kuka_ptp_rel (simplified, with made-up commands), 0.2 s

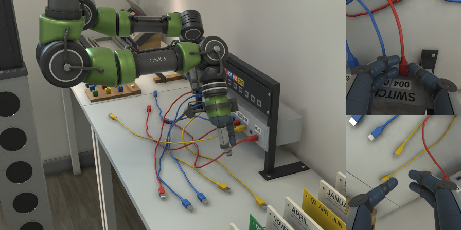R joints 0 -17 106 -33 -95 -59, 378 -277 938, 26 3 -96, 45 88 15, 18, tips 0 -18 146, 12 17 147, -12 17 147. L joints -11 2 82 -33 -83 -79, 493 182 903, 9 -15 -98, 11 98 -14, 13, tips 0 16 145, 12 -14 146, -12 -15 146. Torso joints 834. Base. Camera -114 -1194 1527, 32 84 -43, 93 -37 -3

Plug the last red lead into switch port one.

R: PTP_REL {A1 -1.14, A2 -0.91, A3 0.00, A4 2.17, A5 -4.24, A6 7.61}
R: GRIP(17.9)
L: PTP_REL {A1 -0.34, A2 -2.33, A3 5.41, A4 -0.05, A5 -3.89, A6 0.69}
L: GRIP(20.4)
L: SET_middle({middle_x 0.0, middle_y -0.9, middle_z 0.0})
